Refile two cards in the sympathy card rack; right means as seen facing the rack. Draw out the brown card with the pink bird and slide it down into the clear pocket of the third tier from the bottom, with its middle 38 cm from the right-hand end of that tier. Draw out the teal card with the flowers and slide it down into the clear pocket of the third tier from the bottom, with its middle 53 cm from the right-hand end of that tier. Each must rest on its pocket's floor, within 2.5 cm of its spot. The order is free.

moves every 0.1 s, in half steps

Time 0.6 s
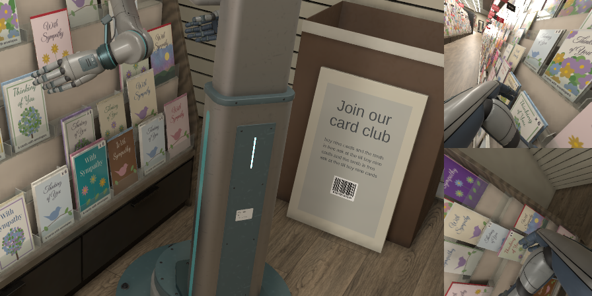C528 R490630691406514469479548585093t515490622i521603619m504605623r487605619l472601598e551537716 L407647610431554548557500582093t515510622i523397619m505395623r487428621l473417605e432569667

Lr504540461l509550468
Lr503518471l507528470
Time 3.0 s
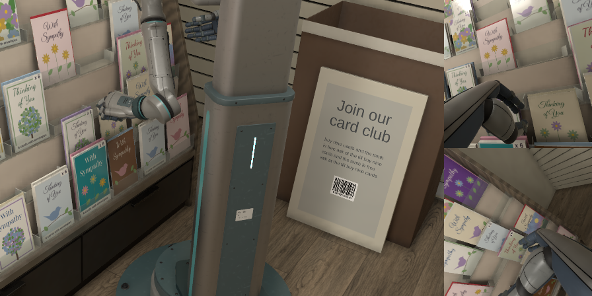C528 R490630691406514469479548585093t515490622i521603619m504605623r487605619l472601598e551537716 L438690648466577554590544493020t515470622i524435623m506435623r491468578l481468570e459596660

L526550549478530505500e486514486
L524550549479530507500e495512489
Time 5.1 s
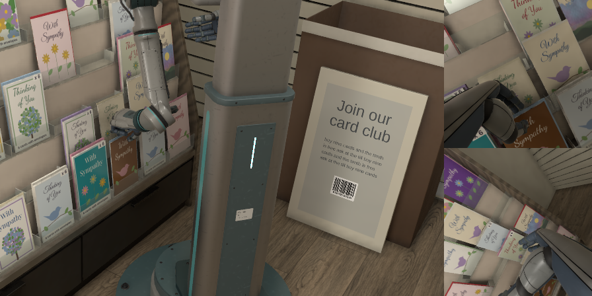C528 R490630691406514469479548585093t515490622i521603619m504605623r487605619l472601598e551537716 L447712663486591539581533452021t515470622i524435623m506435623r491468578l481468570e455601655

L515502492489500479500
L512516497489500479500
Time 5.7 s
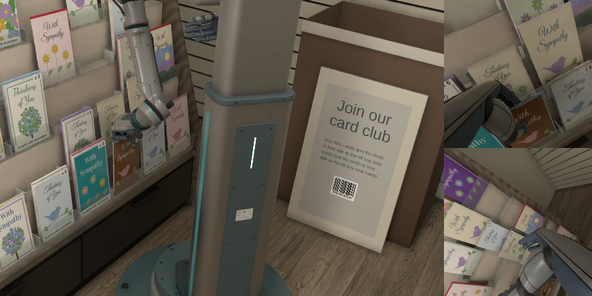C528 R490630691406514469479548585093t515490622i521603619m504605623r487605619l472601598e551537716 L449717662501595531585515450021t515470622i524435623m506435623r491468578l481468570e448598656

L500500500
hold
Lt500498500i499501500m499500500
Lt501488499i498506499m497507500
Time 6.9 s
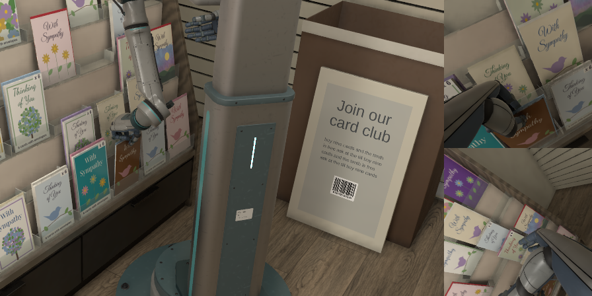C528 R490630691406514469479548585093t515490622i521603619m504605623r487605619l472601598e551537716 L449717662501595531585515450000t516461622i521445621m504446622r491468578l481468570e448598656

Lt500489496i500507498
Lt501486495i500507498m501508495
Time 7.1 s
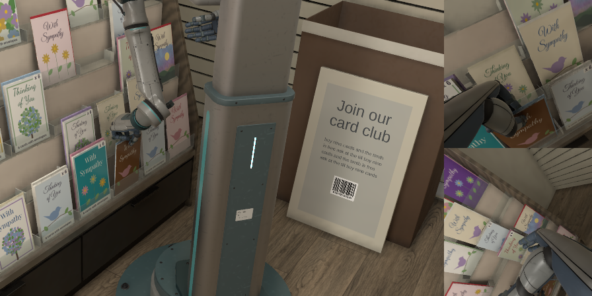C528 R490630691406514469479548585093t515490622i521603619m504605623r487605619l472601598e551537716 L449717662501595531585515450000t516461623i521446621m504447622r491468578l481468570e448598656

Lt501484493
hold
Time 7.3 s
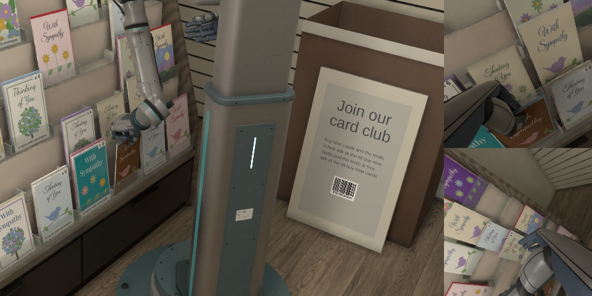C528 R490630691406514469479548585093t515490622i521603619m504605623r487605619l472601598e551537716 L449717662501595531585515450000t516461622i521446621m505447621r491468578l481468570e448598656

L500494500
L502482500
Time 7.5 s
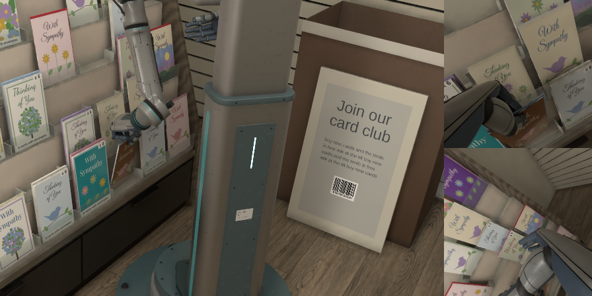C528 R490630691406514469479548585093t515490622i521603619m504605623r487605619l472601598e551537716 L449716662501595531585515450000t516461622i521446621m506448621r491468578l481468570e448597656

L504462500
L506440497500502502500
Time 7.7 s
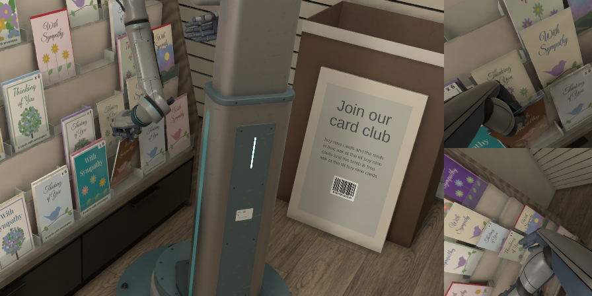C528 R490630691406514469479548585093t515490622i521603619m504605623r487605619l472601598e551537716 L450713662501595531585515450000t516461622i521446621m506448621r491468578l481468570e448595659

L508422497
L509414495500500502500
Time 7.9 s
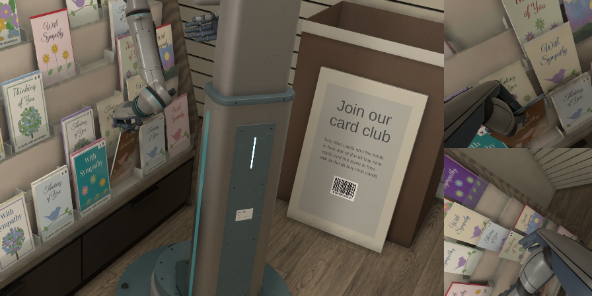C528 R490630691406514469479548585093t515490622i521603619m504605623r487605619l472601598e551537716 L450705662501595531585516450000t516461622i521446621m506448621r491468578l481468570e448589663

L509410495502500504500
L509408495
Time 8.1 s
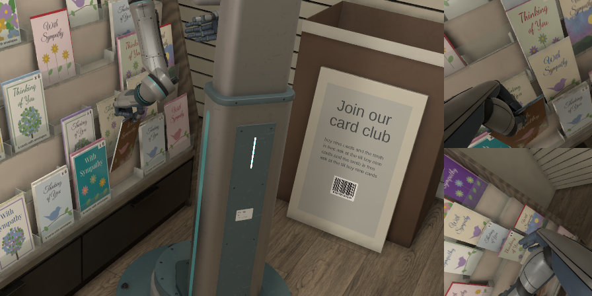C528 R490630691406514469479548585093t515490622i521603619m504605623r487605619l472601598e551537716 L451695661500595531585517450000t516461622i521446621m506448621r491468578l481468570e449582667

L509412495502502504500
L507420495e503446522
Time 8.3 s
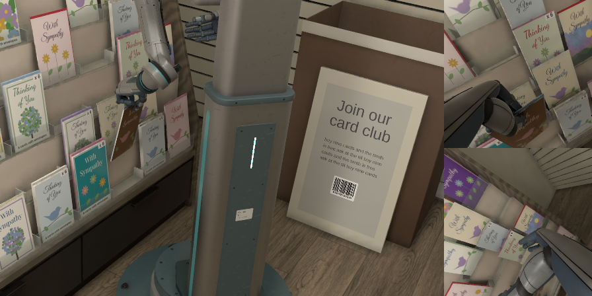C528 R490630691406514469479548585093t515490622i521603619m504605623r487605619l472601598e551537716 L452685660499595532584518449000t516461622i521446621m506448621r491468578l481468570e450575671

L506436497e487458512
L504456498e487472506
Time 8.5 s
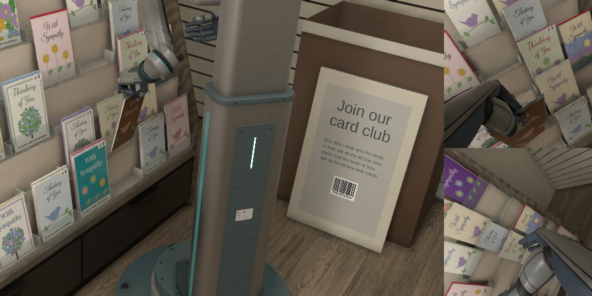C528 R490630691406514469479548585093t515490622i521603619m504605623r487605619l472601598e551537716 L453678660498595532584519449000t516461622i521446621m506448621r491468578l481468570e449570673

L502476500500500502500e492488501
L502492500
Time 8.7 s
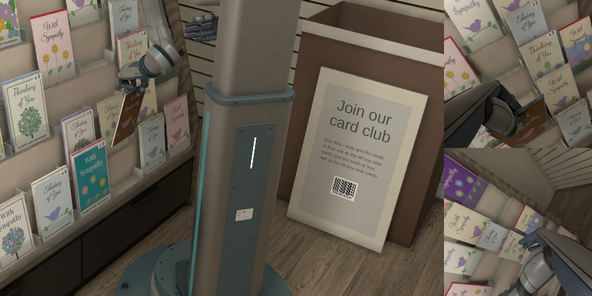C528 R490630691406514469479548585093t515490622i521603619m504605623r487605619l472601598e551537716 L453675660498595532584519449000t516461622i521446621m506448621r491468578l481468570e448568673

hold
hold
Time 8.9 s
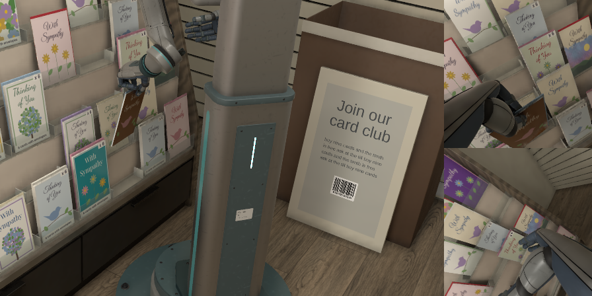C528 R490630691406514469479548585093t515490622i521603619m504605623r487605619l472601598e551537716 L453675660497595532584519449000t516461622i521446621m506448621r491468578l481468570e448568673

L500500500502500500500
R500494500e500494500 L500496500e502496500
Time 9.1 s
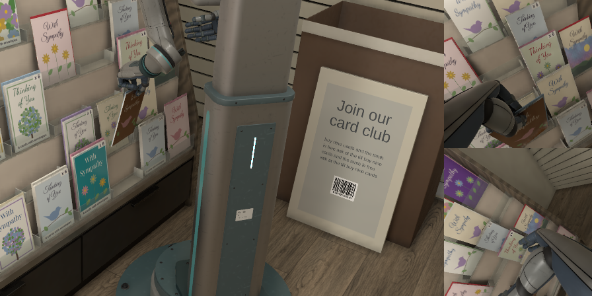C528 R490630691406514469479548585093t515490622i521603619m504605623r487605619l472601598e551537716 L453675660498594533584520450000t516461622i521446621m506448621r491468578l481468570e448568673

R500482500e500482500 L500482500e500482500
R500466500e500466500 L500466500e498464500
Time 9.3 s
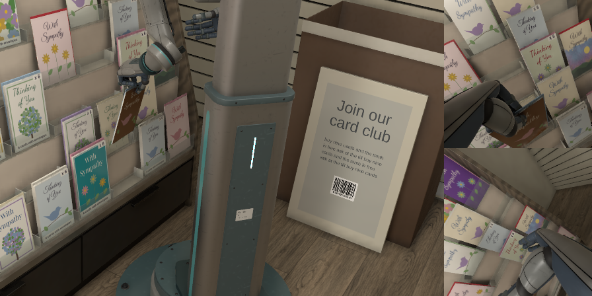C528 R490628691406514469479548585093t515490622i521603619m504605623r487605619l472601598e551535716 L453673660498594533584520449000t516461622i521446621m506448621r491468578l481468570e448567673

R500454500e500454500 L500454500e498454500
R500446500e502446498 L500446500e500446502
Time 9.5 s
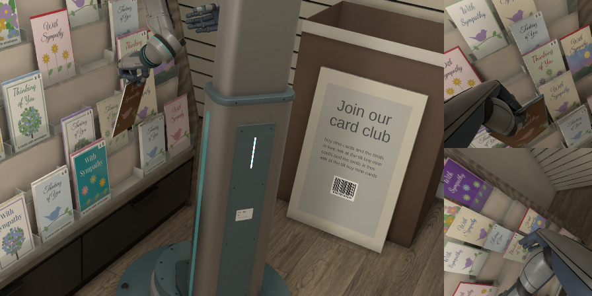C528 R490623691406514469479548585093t515490622i521603619m504605623r487605619l472601598e551530716 L453668660498594533584520450000t516461622i521446621m506448621r491468578l481468570e448562673

R500450500e502450498 L500450500e500450502
R500458500e500458500 L500458500e500456500
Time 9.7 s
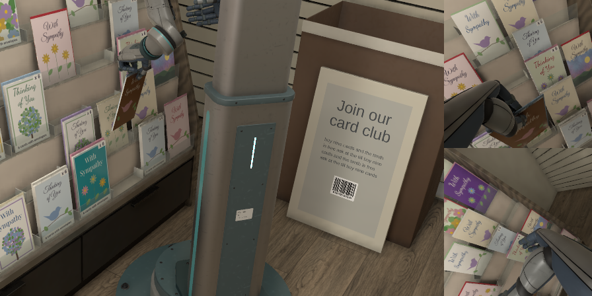C528 R490616691406514469479548585093t515490622i521603619m504605623r487605619l472601598e551524716 L453661660498594533584520450000t516461622i521446621m506448621r491468578l481468570e448556673

R500468500e498468502 L500468500e500466498
R500484500 L500484500e500484496
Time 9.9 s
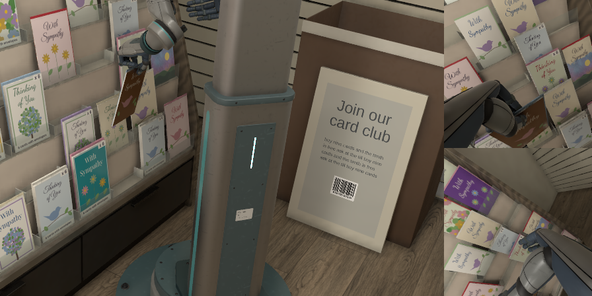C528 R490613691406514469479548585093t515490622i521603619m504605623r487605619l472601598e551521716 L453658660498594533584520450000t516461622i521446621m506448621r491468578l481468570e448552673

Le500496498
hold
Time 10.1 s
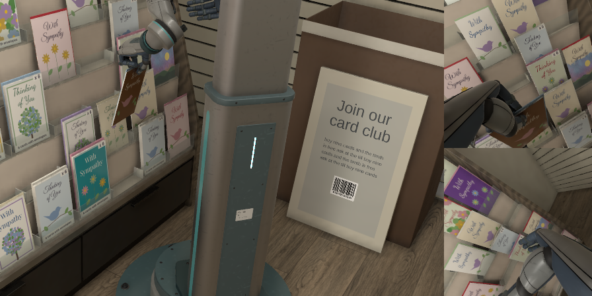C528 R490613691406514469479548585093t515490622i521603619m504605623r487605619l472601598e551520716 L453658660498594533584520450000t516461622i521446621m506448621r491468578l481468570e448552673

hold
hold
L500488500500502500500
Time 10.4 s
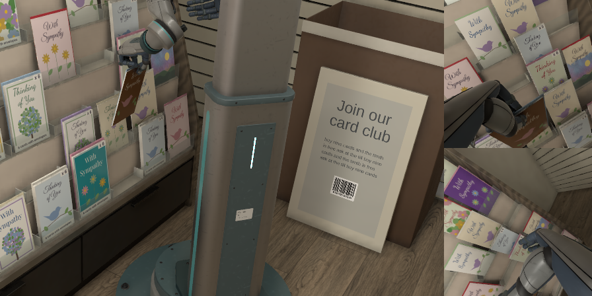C528 R490613691406514469479548585093t515490622i521603619m504605623r487605619l472601598e551520716 L453658660498594533584520450000t516461622i521446621m506448621r491468578l481468570e448552673

L500476500502504502500
L498456502504510503500
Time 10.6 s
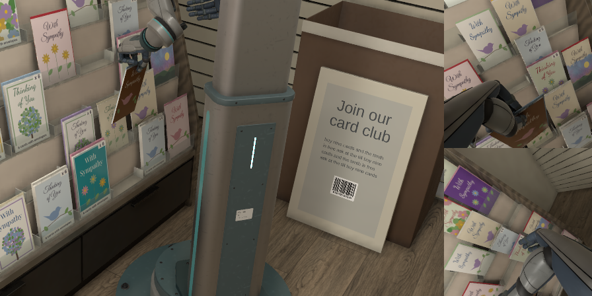C528 R490613691406514469479548585093t515490622i521603619m504605623r487605619l472601598e551520716 L453656660498594533583520448000t516461622i521446621m506448621r491468578l481468570e449550673

L496438502507514505500e501460510
L483428512504512503500
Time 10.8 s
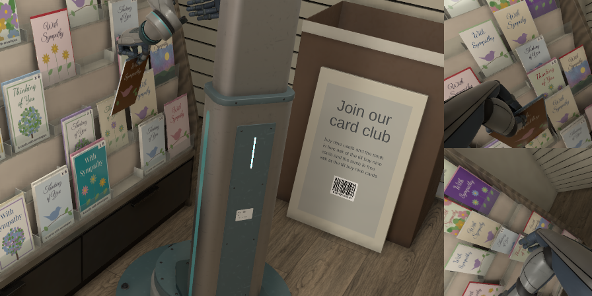C528 R490613691406514469479548585093t515490622i521603619m504605623r487605619l472601598e551520716 L453649660498594535580523444000t516461622i521446621m506448621r491468578l481468570e450545675

L466430520504510500500
L451450528499506494500
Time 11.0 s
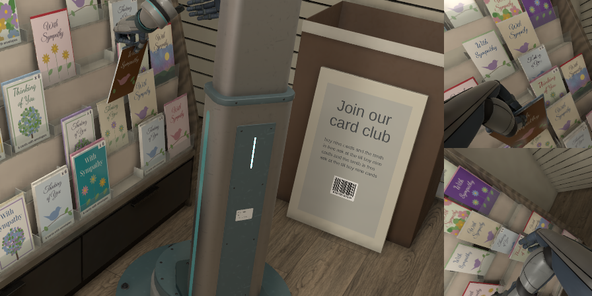C528 R490613691406514469479548585093t515490622i521603619m504605623r487605619l472601598e551520716 L449641663499593536578524442000t516461622i521446621m506448621r491468578l481468570e447537675

L444476533497502490500
L444494533497500490500
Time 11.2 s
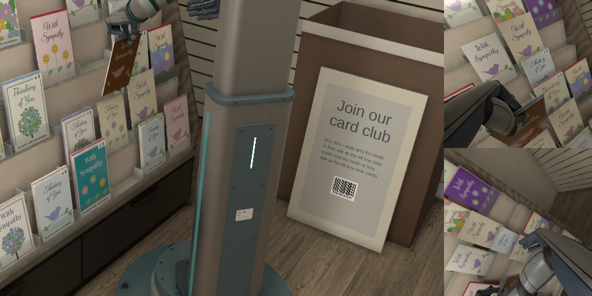C528 R490613691406514469479548585093t515490622i521603619m504605623r487605619l472601598e551520716 L445639665502594535578521441000t516461622i521446621m506448621r491468578l481468570e440529673

L451502528495500491500
L462504523495500493500
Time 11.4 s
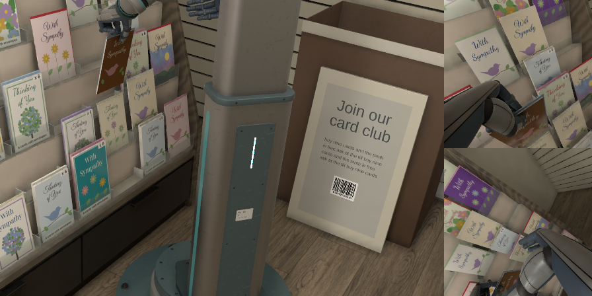C528 R490613691406514469479548585093t515490622i521603619m504605623r487605619l472601598e551520716 L438639669506594533579516440000t516461622i521446621m506448621r491468578l481468570e434524671

L470504518497500494500
L483502510498500496500
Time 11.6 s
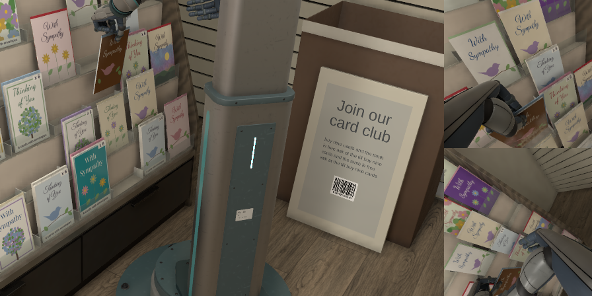C528 R490613691406514469479548585093t515490622i521603619m504605623r487605619l472601598e551520716 L435639671508594532579514440000t516461622i521446621m506448621r491468578l481468570e431522669

L491500505
hold
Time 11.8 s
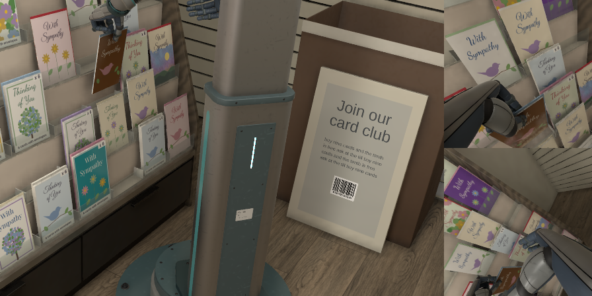C528 R490613691406514469479548585093t515490622i521603619m504605623r487605619l472601598e551520716 L434639671509595531579513440000t516461622i521446621m506448621r491468578l481468570e430521668

hold
hold
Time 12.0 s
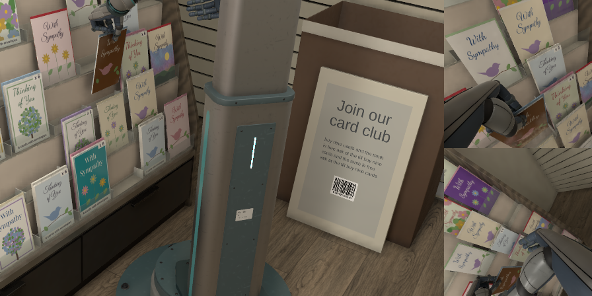C528 R490613691406514469479548585093t515490622i521603619m504605623r487605619l472601598e551520716 L433639672509595531579513440000t516461622i521446621m506448621r491468578l481468570e430521668

L496510502500500498500
L492520503498500496500
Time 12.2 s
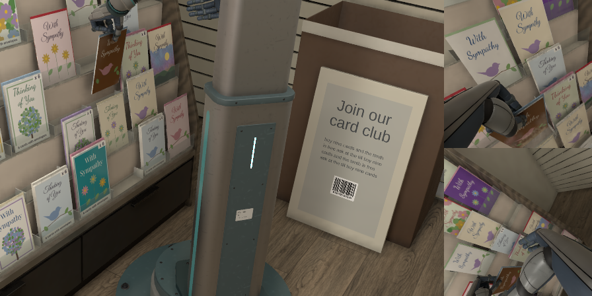C528 R490613691406514469479548585093t515490622i521603619m504605623r487605619l472601598e551520716 L434639672509595531579513440000t516461622i521446621m506448621r491468578l481468570e429521668

L488532503497500494500
L489542505497500492500
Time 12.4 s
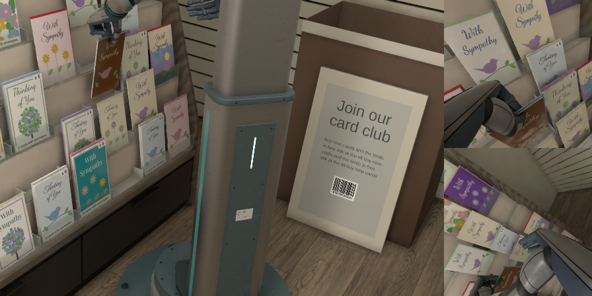C528 R490613691406514469479548585093t515490622i521603619m504605623r487605619l472601598e551520716 L432643672511595530579510440000t516461622i521446621m506448621r491468578l481468570e428524667

L492548503495500493500
L494550503495500493500
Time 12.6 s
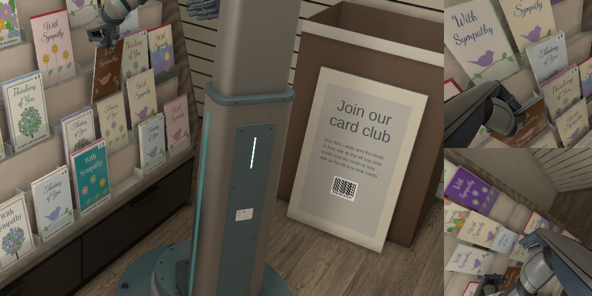C528 R490613691406514469479548585093t515490622i521603619m504605623r487605619l472601598e551520716 L431648672514595529579507440000t516461622i521446621m506448621r491468578l481468570e426527667

L494540503497500494500
L496528502498500496500
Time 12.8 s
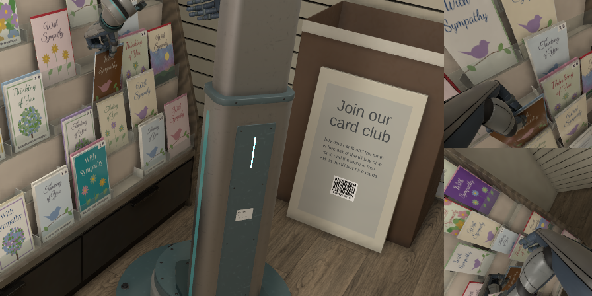C528 R490613691406514469479548585093t515490622i521603619m504605623r487605619l472601598e551520716 L431652673516595528580505440000t516461622i521446621m506448621r491468578l481468570e425531666

L498516502
L498508500498500498500
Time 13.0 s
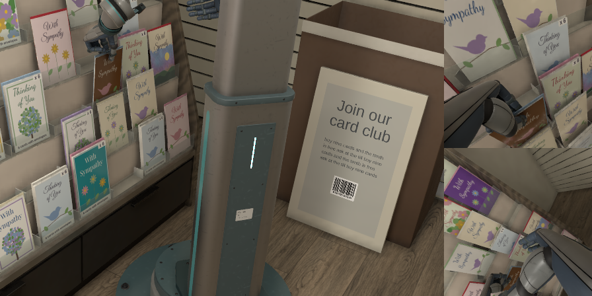C528 R490613691406514469479548585093t515490622i521603619m504605623r487605619l472601598e551520716 L431655673517595527580503440000t516461622i521446621m506448621r491468578l481468570e424532666

L500504500
hold
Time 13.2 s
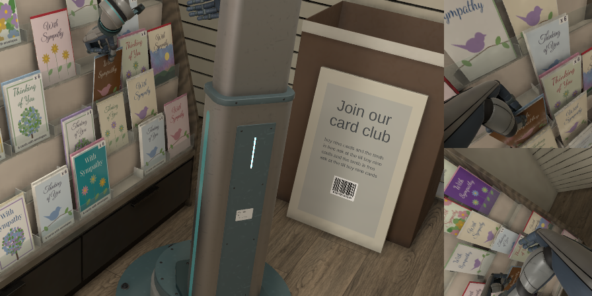C528 R490613691406514469479548585093t515490622i521603619m504605623r487605619l472601598e551520716 L431656673517595526580502440000t516461622i521446621m506448621r491468578l481468570e424532666

L500500500
hold
Lt498498499i500501500m499499501
L498500500500500498500t499499500i500501500
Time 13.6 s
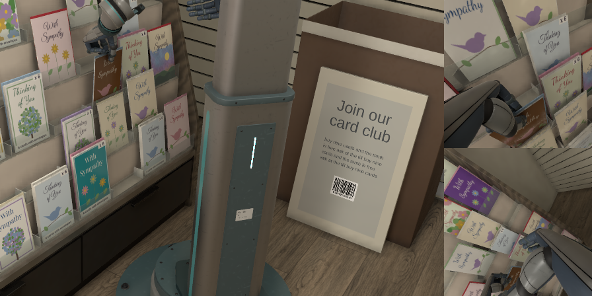C528 R490613691406514469479548585093t515490622i521603619m504605623r487605619l472601598e551520716 L430656673518595526580502440000t516462622i521446621m505447621r491468578l481468570e424532666

L496502502t500501500i500499500m500499500
L496502502500500498500t500502500i500497501m501497500
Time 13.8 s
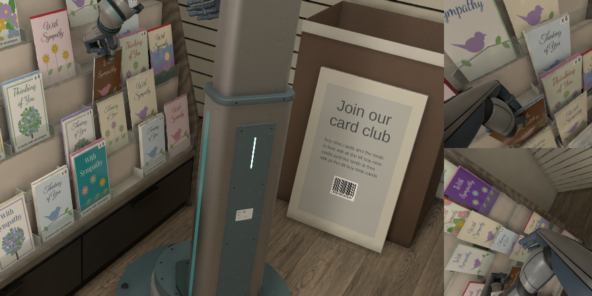C528 R490613691406514469479548585093t515490622i521603619m504605623r487605619l472601598e551520716 L430656673518595526580501440002t516463623i521445621m505446621r491468578l481468570e423532665

L496502502498500496500t500504499i500495501m501495499
L496500502t500512499i501483502m501488501
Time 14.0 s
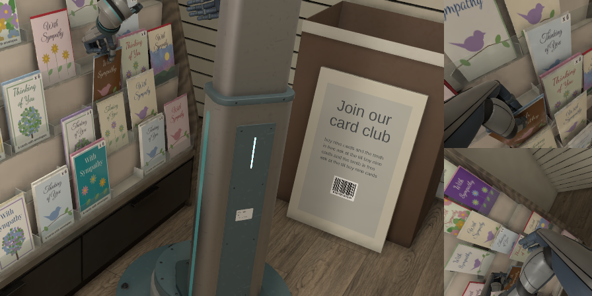C528 R490613691406514469479548585093t515490622i521603619m504605623r487605619l472601598e551520716 L430656673520595525580500440007t516465622i521442622m506444621r491468578l481468570e423532665

L494498503t499510499i501489501m500489501
L496494502503496506500t499507500i502493501m500487503
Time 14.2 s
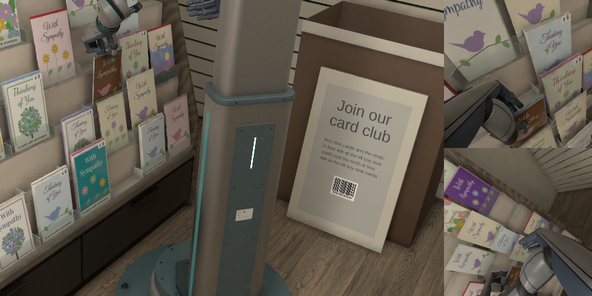C528 R490613691406514469479548585093t515490622i521603619m504605623r487605619l472601598e551520716 L430655673519595525580500440021t516473622i522432623m506441620r491468578l481468570e422531665

L496488502506492515500t499502500m500486503
L500482500507488523500i501500500m500486503
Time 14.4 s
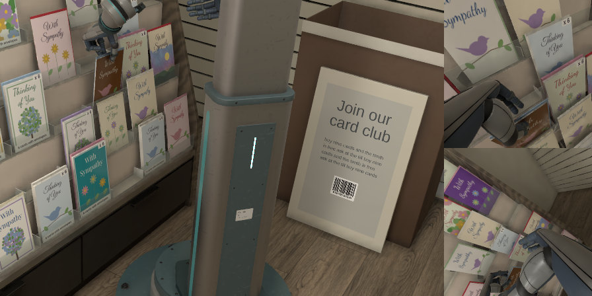C528 R490613691406514469479548585093t515490622i521603619m504605623r487605619l472601598e551520716 L429654673512595528582507443025t515474622i523432623m506434622r491468578l481468570e425531666

L502480500510486529500m501488502
L498482502512488531500
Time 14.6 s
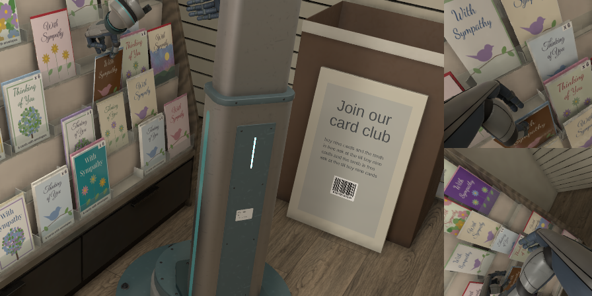C528 R490613691406514469479548585093t515490622i521603619m504605623r487605619l472601598e551520716 L429652674500595532583518447028t515474622i523432623m506428623r491468578l481468570e429533669

L492486503514490531500
L491486505514494529500m500501501
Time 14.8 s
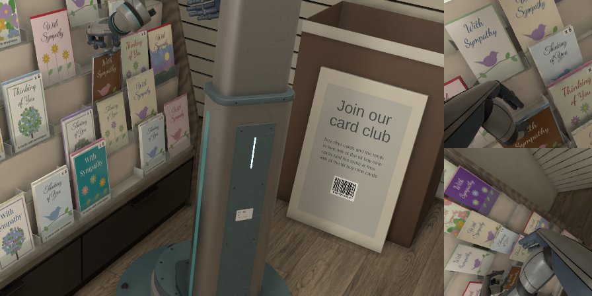C528 R490613691406514469479548585093t515490622i521603619m504605623r487605619l472601598e551520716 L428650674491593536583527451030t515473622i523432623m507425623r491468578l481468570e434536671

L491480505513498527500m500506500
L494468503510500519500
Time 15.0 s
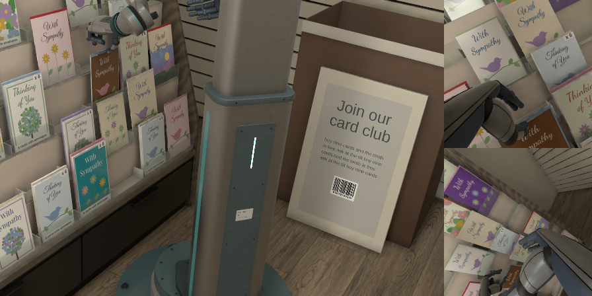C528 R490613691406514469479548585093t515490622i521603619m504605623r487605619l472601598e551520716 L427647675480589541579539453028t515473622i523432623m507429624r491468578l481468570e439539673

L501464496507500511500m500505499
L512486480
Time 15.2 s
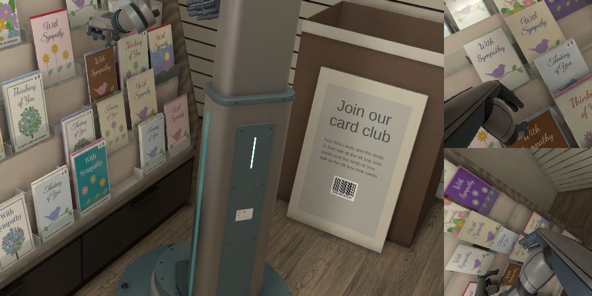C528 R490613691406514469479548585093t515490622i521603619m504605623r487605619l472601598e551520716 L427643674477587543578543454027t515473622i523432623m507431623r491468578l481468570e442537674

L520518465
L526544446500500502500
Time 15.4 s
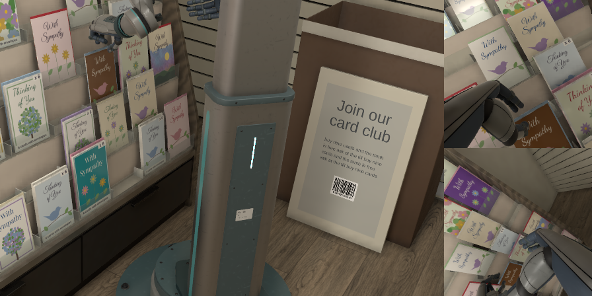C528 R490613691406514469479548585093t515490622i521603619m504605623r487605619l472601598e551520716 L429647670477587543578543454026t515473622i523432623m507432623r491468578l481468570e445541674

L530560432
L529570426500498502500
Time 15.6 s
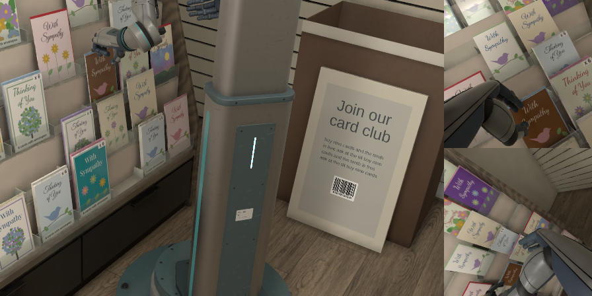C528 R490613691406514469479548585093t515490622i521603619m504605623r487605619l472601598e551520716 L433654662477587543577544454026t515473622i523432623m507432623r491468578l481468570e449551673

L525574426
L517580427500500502500
